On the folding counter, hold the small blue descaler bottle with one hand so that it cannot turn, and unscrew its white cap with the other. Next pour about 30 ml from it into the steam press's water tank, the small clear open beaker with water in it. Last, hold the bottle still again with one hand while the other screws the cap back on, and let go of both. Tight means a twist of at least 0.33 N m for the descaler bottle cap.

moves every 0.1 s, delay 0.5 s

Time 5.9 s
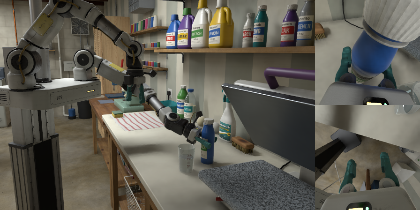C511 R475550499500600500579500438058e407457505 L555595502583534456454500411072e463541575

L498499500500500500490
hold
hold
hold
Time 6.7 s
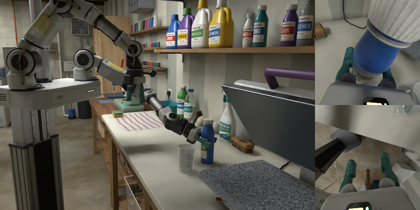C511 R475550499500600500579500439058e407457505 L555595503583534456454500411060e463541576

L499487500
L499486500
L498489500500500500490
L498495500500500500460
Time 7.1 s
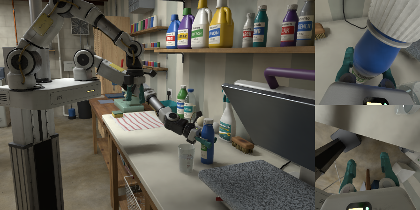C511 R475550499500600500579500439058e407457505 L555595502583534456453500411060e463541576

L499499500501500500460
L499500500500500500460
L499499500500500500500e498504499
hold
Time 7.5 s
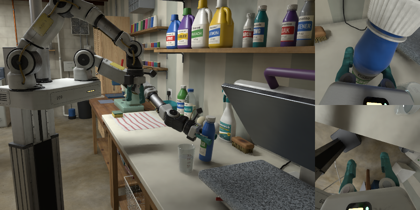C511 R475550499500600500579500439058e407457505 L555590502583534456454500411062e465538578

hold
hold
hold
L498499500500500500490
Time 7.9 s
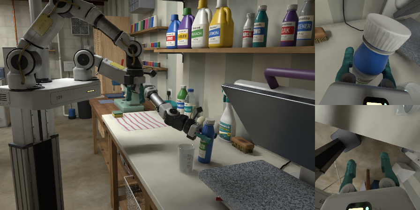C511 R475550499500600500579500439058e407457505 L555590502583534456454500411062e465538578

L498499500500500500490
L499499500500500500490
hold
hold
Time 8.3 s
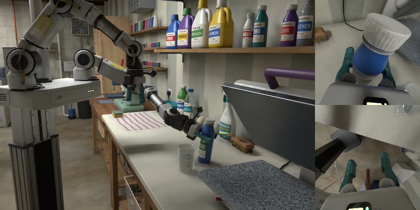C511 R475550499500600500579500439058e407457505 L555590502583534456454500411060e464539578

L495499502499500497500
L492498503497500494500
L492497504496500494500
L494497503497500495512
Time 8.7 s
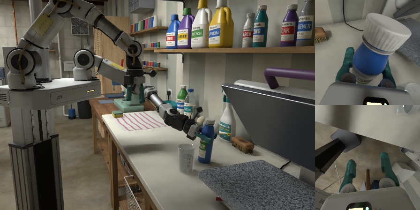C511 R475550499500600500579500439058e407457505 L555590502583534456454500411060e464539578

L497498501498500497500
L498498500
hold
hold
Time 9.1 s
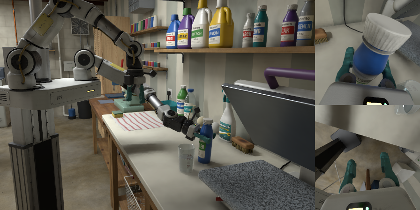C511 R475550499500600500579500439058e407457505 L553590503585527455454500411060e463542581

hold
hold
L498503500501500502500
L497508500503500505500
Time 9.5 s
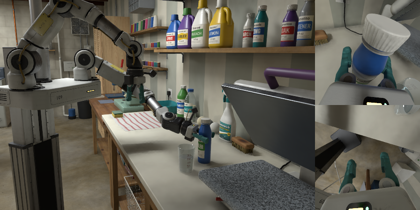C511 R475550499500600500579500439058e407457505 L553590504586524455454499411072e462544582

L497511500504500506500
L497510500504500506500
L497507500
hold
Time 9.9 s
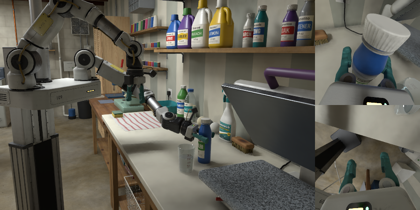C511 R475550499500600500579500439058e407457505 L553590504586526455454499411072e462543581

hold
L499498500500500500460
L499498500500500500460
L499499500500500500460
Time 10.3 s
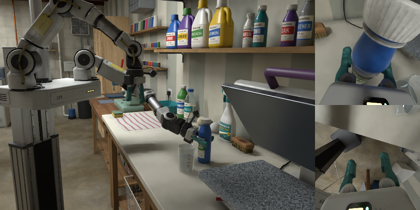C511 R475550499500600500579500439058e407457505 L552595504583534456454500411072e463542580

hold
L498499500500500500460
L498499500500500500490
L498499500500500500490
L498499500501500500490
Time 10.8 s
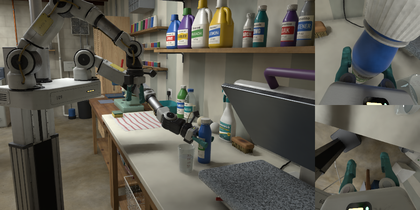C511 R475550499500600500579500439058e407457505 L552595504583534456454500411062e463542580

hold
hold
L499499500500500500500
hold
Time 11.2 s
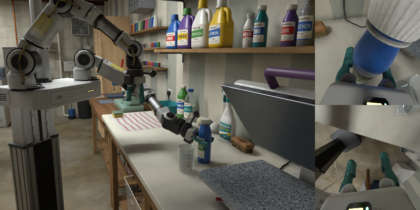C511 R475550499500600500579500439058e407457505 L552595504583534456454500411059e463542580

hold
hold
L498495500
L498491500
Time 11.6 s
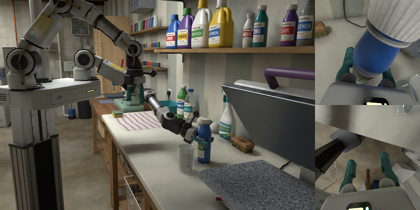C511 R475550499500600500579500439058e407457505 L552595504583534456454500411059e463541580

L499487500
L499486500
L498489500
hold
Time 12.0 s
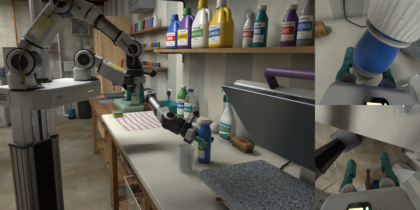C511 R475550499500600500579500439058e407457505 L552595504583534456454500411059e463541580

L499498500
hold
hold
R498499500500503500500 L492498503e498504507
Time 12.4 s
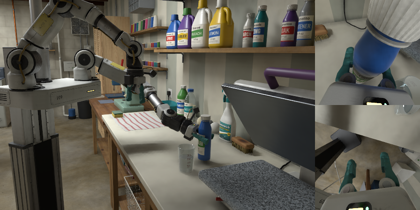C511 R475550499500600500579500439058e407457505 L552591504583534457454500411059e465538582

R498499500500506500500 L485498507
R498499500500510500500 L473497513
R498499500500513499500 L463497517500499500500
R499499500500514499500 L456498518e492506536
